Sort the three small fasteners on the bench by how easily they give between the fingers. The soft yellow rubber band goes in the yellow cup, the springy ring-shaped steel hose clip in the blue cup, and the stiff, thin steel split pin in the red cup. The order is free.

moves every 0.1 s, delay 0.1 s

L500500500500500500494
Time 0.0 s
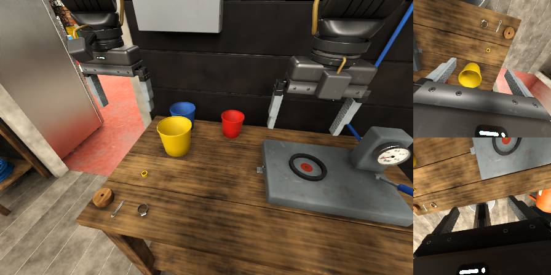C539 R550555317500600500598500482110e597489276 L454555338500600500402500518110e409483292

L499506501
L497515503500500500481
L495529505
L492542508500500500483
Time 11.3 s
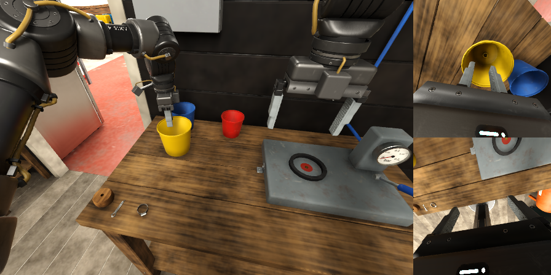C539 R550555317500600500598500482110e597489276 L467595379500600501487500599034e432515327

L488500476499520500497
L487502477500521500500
L487503477500521500500
L487504477500520500500e479492490
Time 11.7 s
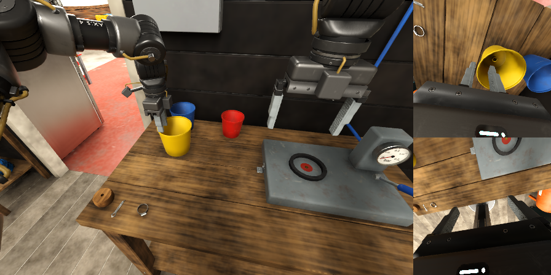C539 R550555317500600500598500482110e597489276 L462595370500600500516500599030e421512323

L488504477500520500500
L488504477500520500497
L488505477499520500500
L487506477499520500500
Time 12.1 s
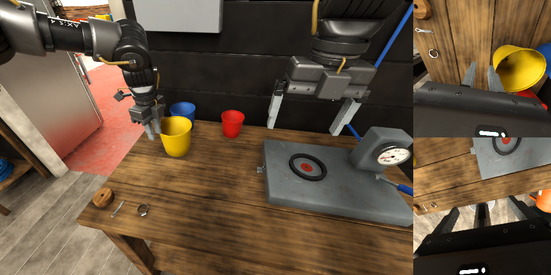C539 R550555317500600500598500482110e597489276 L457597361500600501542499591027e412509320

L487506478500520500500
L488506477500520500500
L488506477500520500497
L488507477500520500500
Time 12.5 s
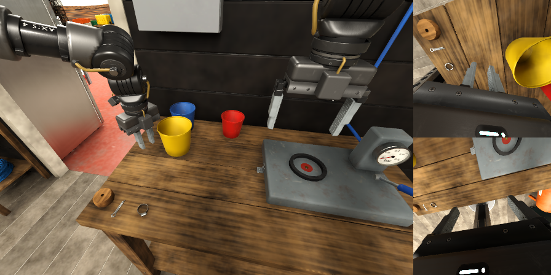C539 R550555317500600500598500482110e597489276 L452599352500600500566499575027e405509316

L488508478500520500500
L488509478499520500500e482508495
L488509478499520500497e479515497
L488509478500520500500e480515496
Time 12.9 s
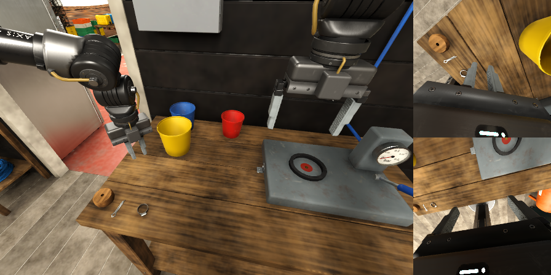C539 R550555317500600500598500482110e597489276 L447602343501600500584499554024e397511313

L488509479500520500500
L488509478500520500500
L488510478500520500500
L489510479500520500500
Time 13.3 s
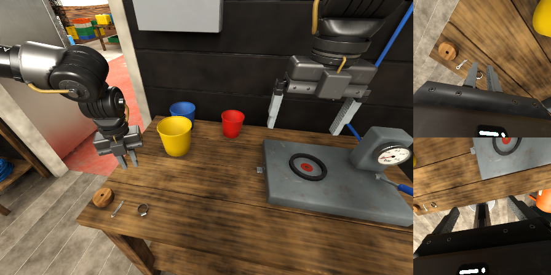C539 R550555317500600500598500482110e597488276 L443606334501600500596499529021e389515311

L489511479500520501500
L489512479500520501500
L489513480500520500500
L489514481499520500500
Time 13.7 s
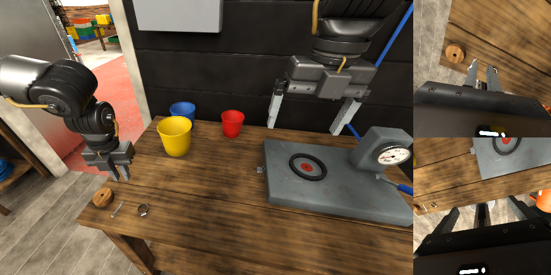C539 R550555317500600500598500482110e597488276 L438610326500600500600500501021e384518309

L490516481499519500500e490509497
L492517485500514500500
L494516489500507500500
L497510494
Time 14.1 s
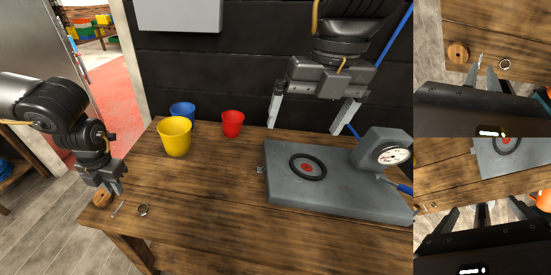C539 R550555317500600500598500482110e597489276 L434616319500600500597500476021e380522307

hold
L501500500500500500500
hold
hold
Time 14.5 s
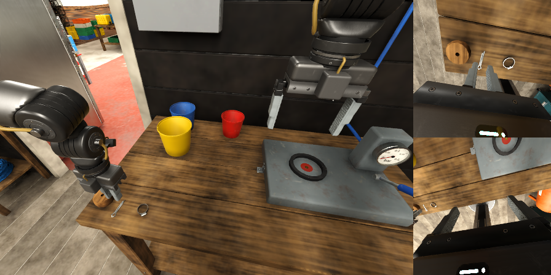C539 R550555317500600500598500482110e597489276 L433619317500600500597500475021e379524308

hold
L499510501500501500500
L499520501501502500500
L499527500
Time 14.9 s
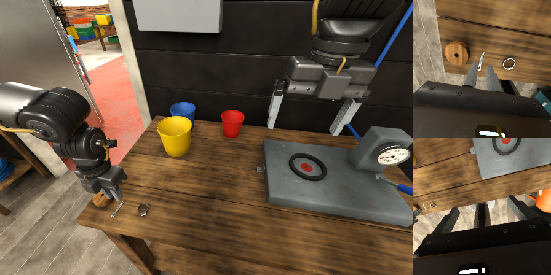C539 R550555317500600500598500482110e597489276 L433621317500600500596500474021e379525308

L499527500500502500500e498527510
L499524500
L499518499
L500509499
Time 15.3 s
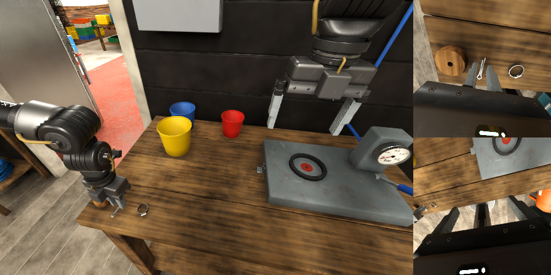C539 R550555317500600500598500482110e597489275 L433631317500600500596500471021e379534312

hold
hold
L500501500500500500487
hold
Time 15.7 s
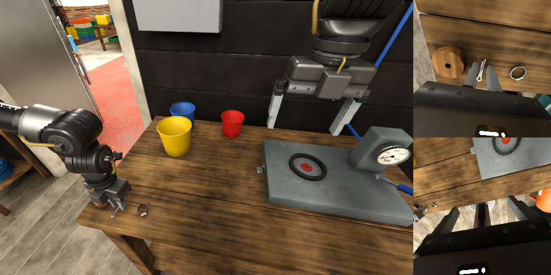C539 R550555317500600500598500482110e597489276 L433633317500600500596500472021e379536313

hold
hold
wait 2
L501492500
L502481502
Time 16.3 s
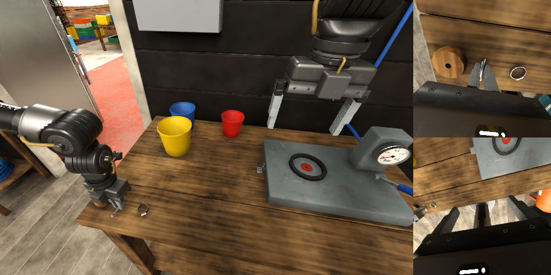C539 R550555317500600500598500482110e597489276 L433633317500600500596500471011e379536313

L510471510502501499500
L520466519504501498500
L529466528506502498500
L534468534506502497500e526474508
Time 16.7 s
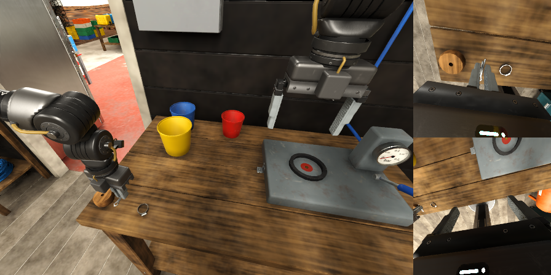C539 R550555317500600500598500482110e597489276 L438621322502600504596499471011e381530312

L537472537507503497500
L538474538507502497500
L539476538507502497500
L539477538507502497500
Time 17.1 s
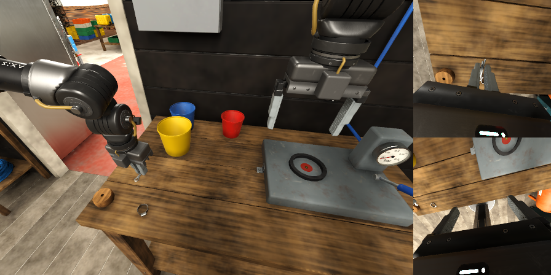C539 R550555317500600500598500482110e597489276 L452610337506599512595499468011e391521316

L539478539507503497500
L539479539507503497500e532489509
L540480540507502497500e533489509
L540481539508502497500e533492509
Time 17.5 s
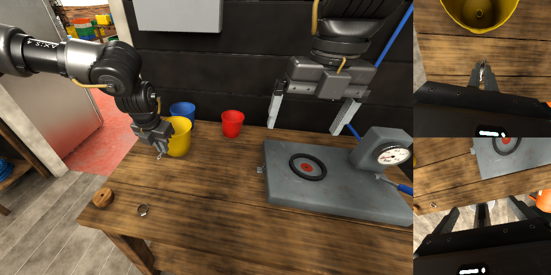C539 R550555317500600500598500482110e597488276 L468602352510597521593498464011e404516320

L540482540508502497500e533495509
L541483540508503497500e534496508
L541484541507503496500
L541485540507502497500
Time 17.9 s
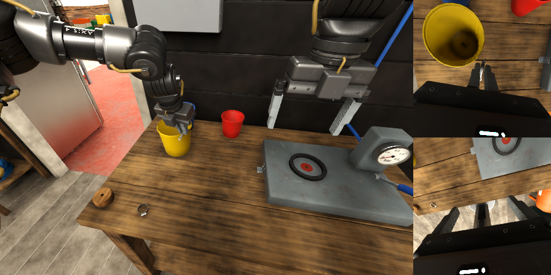C539 R550555317500600500598500482110e597489276 L484594368515594530592498461011e418514324

L541486540507502497500
L541487540508502497500
L541489541508502497500
L541490542508502497500
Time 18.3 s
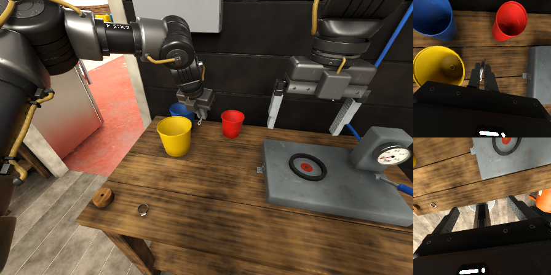C539 R550555317500600500598500482110e597489276 L501589384519591538591498458011e433515327

L541492542508502497500
L542495542508503497500
L542498542508503497500
L541503541508502497500
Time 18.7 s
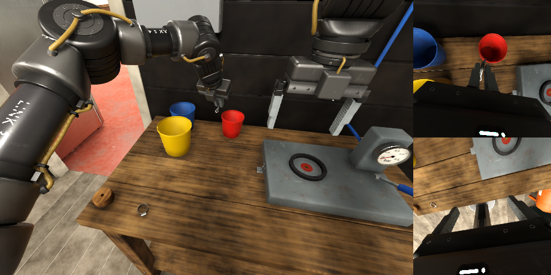C539 R550555317500600500598500482110e597489276 L517586400524586545589499454011e451519329

L538512538507502497500
L532520532506502497500
L520523521504501498500
L509521511
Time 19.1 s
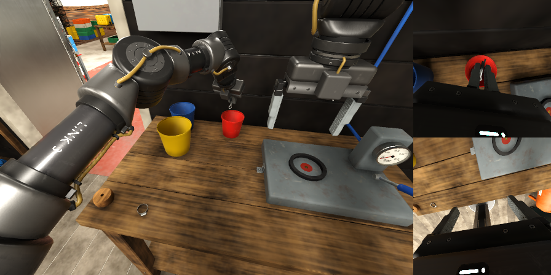C539 R550555317500600500598500482110e597489276 L531591414529581551588499452011e471532328

L502513504
L500506501501500500500
hold
L500500500
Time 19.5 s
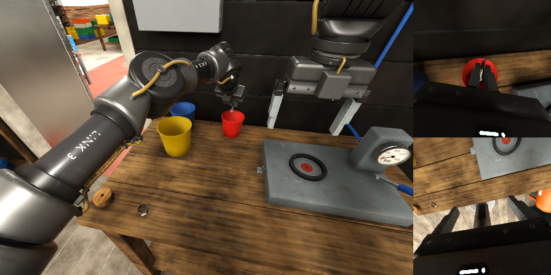C539 R550555317500600500598500482110e597489276 L533596416529580552588500452011e476538328

hold
L501504500
L503511499
L504524498
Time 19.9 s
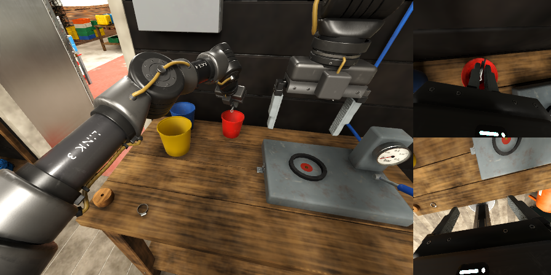C539 R550555317500600500598500482110e597489276 L533597416529580553588500452011e476538328

L502536499
L500542500
L499541500
L499533500
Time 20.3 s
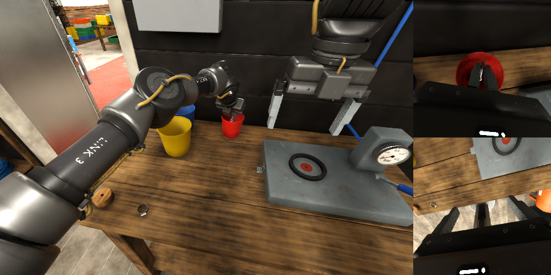C539 R550555317500600500598500482110e597489276 L534611416529580552588500452011e476545330

L500523500
L500513500501500500513
hold
hold
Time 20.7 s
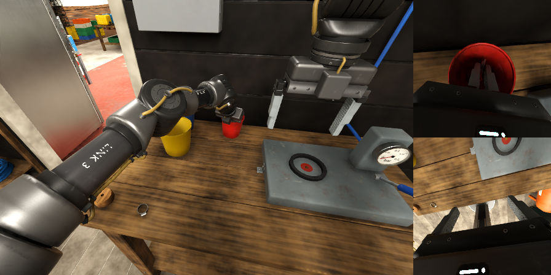C539 R550555317500600500598500482110e597489276 L534619416529580553588500452015e476552330

hold
hold
hold
hold
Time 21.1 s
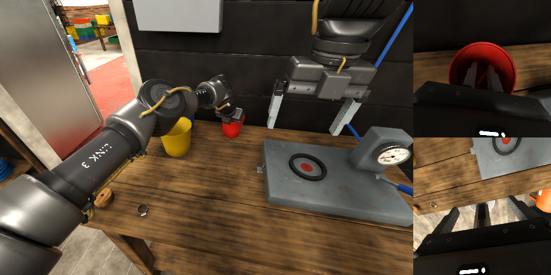C539 R550555317500600500598500482110e597489276 L534619416529580553588500452024e475552331

L500490500
L500478500
L500464499
L499459497499500500500
L491462489497499501500
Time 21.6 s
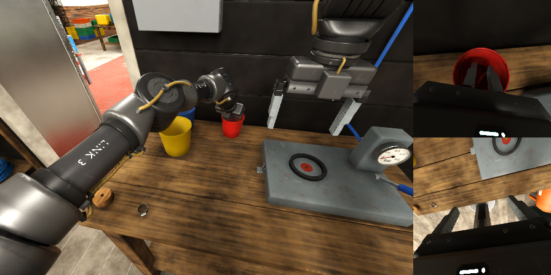C539 R550555317500600500598500482110e597489275 L534612416529580553588500452024e475547330

L481470477495498502505e472459501
L470479464493496503500
L463486455490496503509
L460492451489496503500
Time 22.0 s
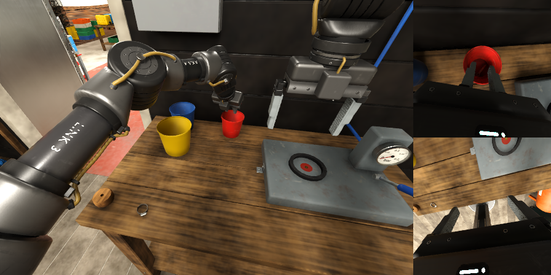C539 R550555317500600500598500482110e597489276 L528599408526583549589500454029e465532330

L460496451489496504504
L461500450488495504500
L461501450488495504504
L460502450488495504500
